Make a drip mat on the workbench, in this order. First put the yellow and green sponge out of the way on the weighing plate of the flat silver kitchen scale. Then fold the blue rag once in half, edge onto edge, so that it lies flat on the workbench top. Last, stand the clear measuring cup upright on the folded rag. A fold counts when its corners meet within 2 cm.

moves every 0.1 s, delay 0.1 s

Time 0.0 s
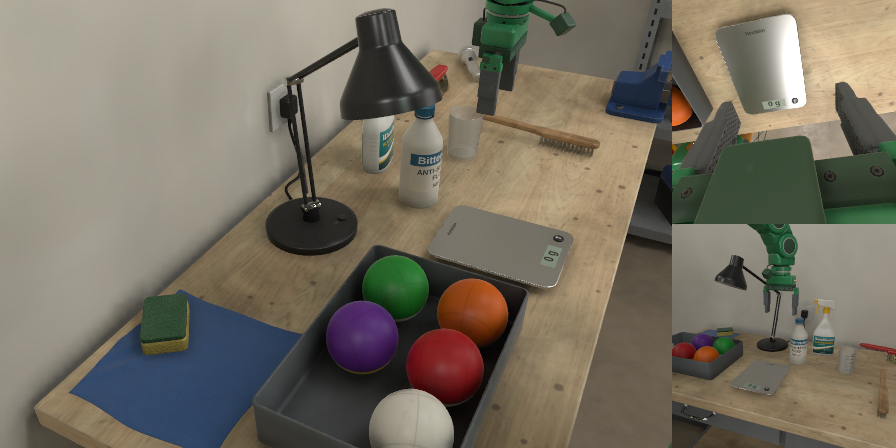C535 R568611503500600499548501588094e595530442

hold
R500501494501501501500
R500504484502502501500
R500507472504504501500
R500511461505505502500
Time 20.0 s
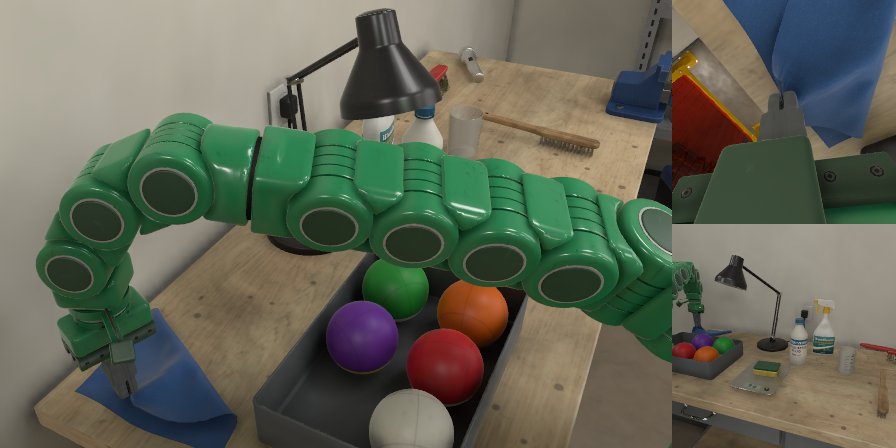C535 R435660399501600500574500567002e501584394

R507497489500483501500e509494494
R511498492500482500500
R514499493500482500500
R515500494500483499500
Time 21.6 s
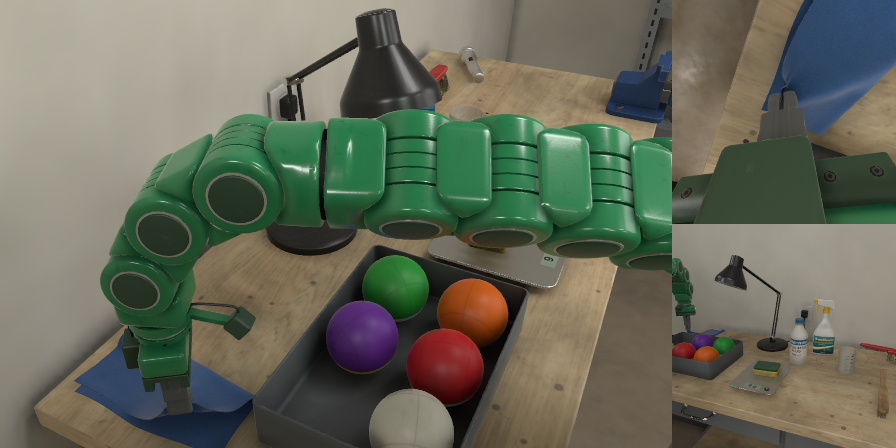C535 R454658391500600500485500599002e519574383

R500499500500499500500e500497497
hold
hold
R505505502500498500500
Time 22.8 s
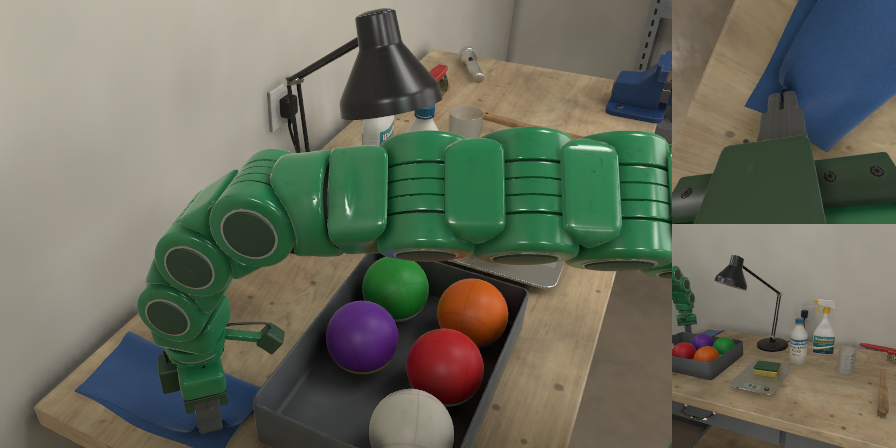C535 R462670393500600500471500596002e521574375

hold
hold
R500500501500500500516
hold
hold
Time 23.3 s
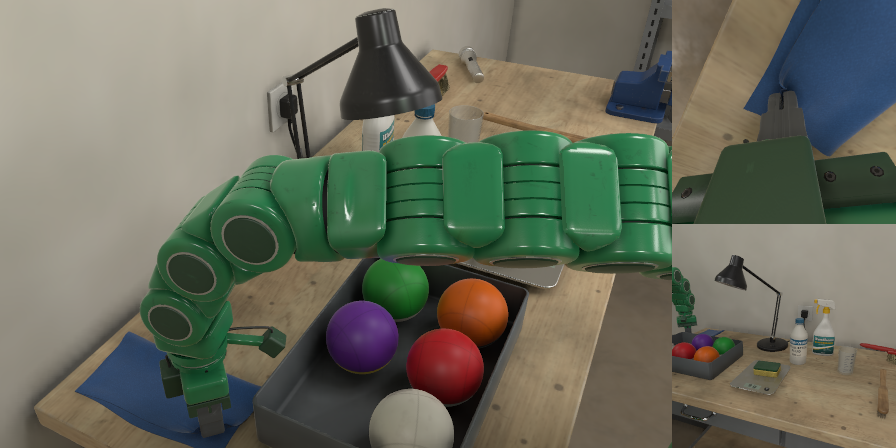C535 R462671393500600500470500596006e521575375

hold
R500498500
R500492500
R499486501500500500495
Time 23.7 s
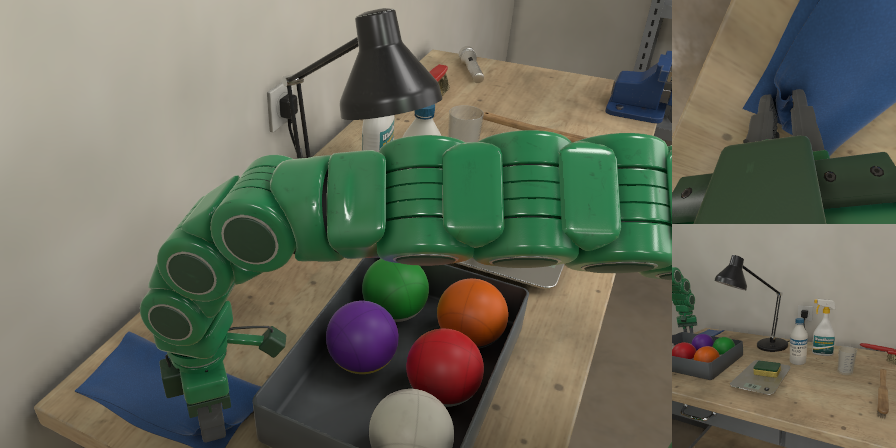C535 R462671393500600500470500596018e521575375

R497486507499500500500
R496491513498500499497
R497503512498500499500
R498515507
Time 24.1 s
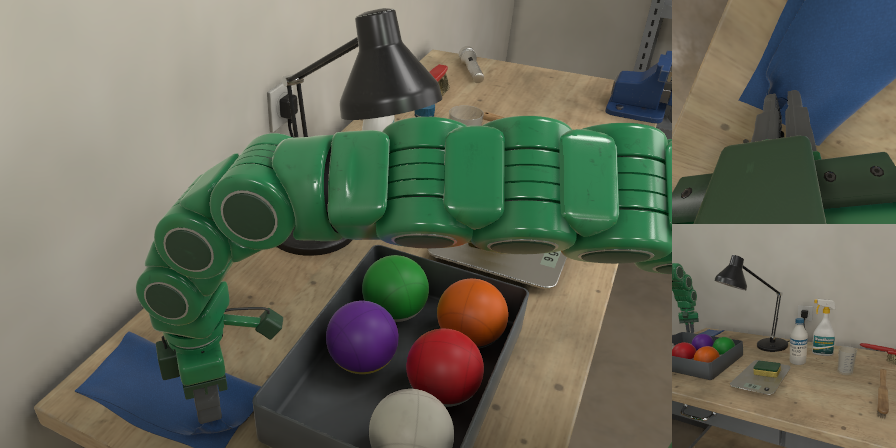C535 R461666396500600498471502596010e521573379

R499519503499500500500
R500515501
R500507500
R500502500500500500503
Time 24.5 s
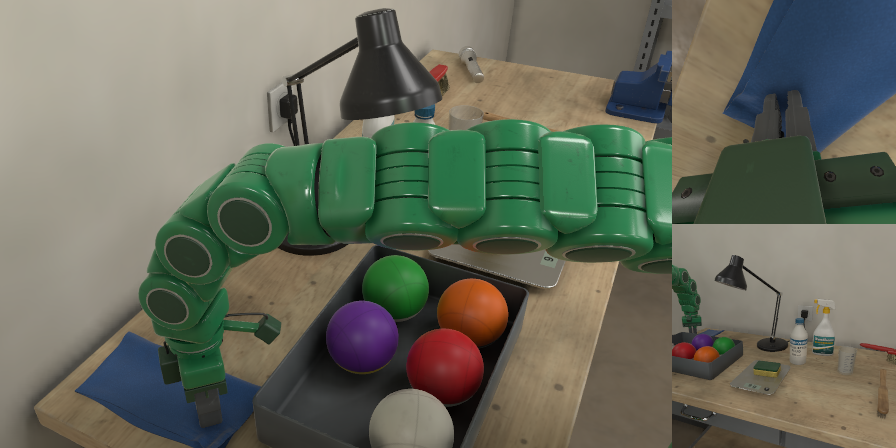C535 R460672398501600497471503596010e519577382

hold
hold
hold
hold
R500502498500500500510
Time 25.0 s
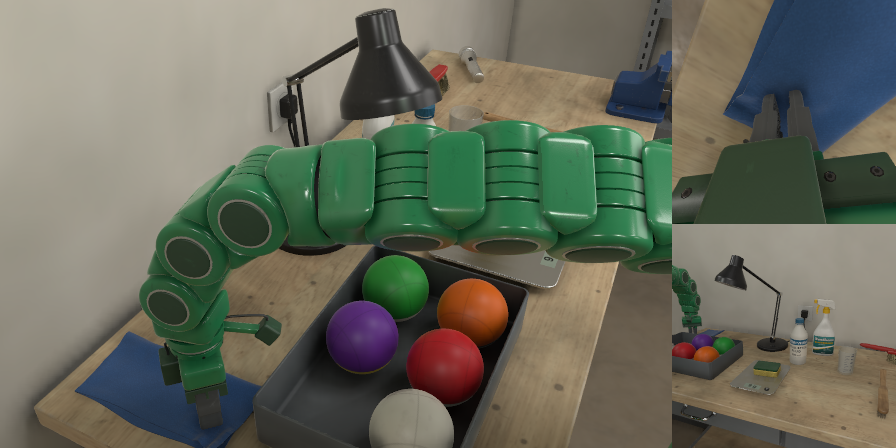C535 R460672398501600497471503596012e519577382

R501502495500500500520
R502502494
R502503494500500500510
R502503493
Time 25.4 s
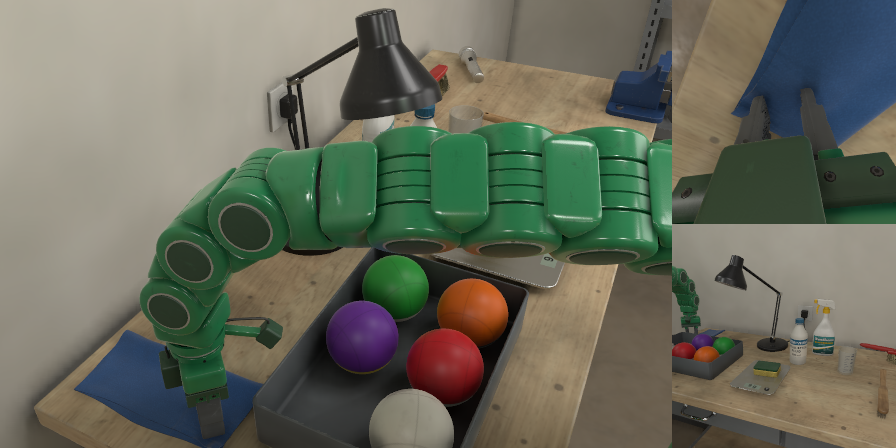C535 R461672396501600497471503596038e519576381

R502503494500500500510
R502503494
R502503495499500499510
R502503494
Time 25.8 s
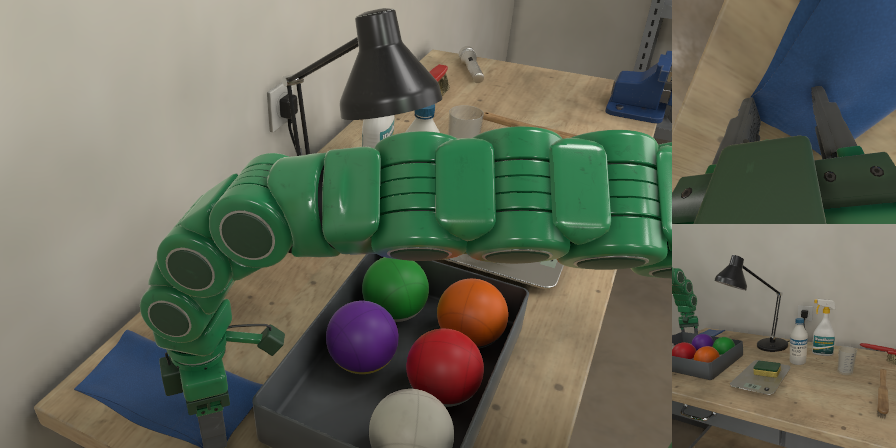C535 R461672393500600498471502596058e520576377

R502503495
R502503496
R501503497499500500500
R501503498
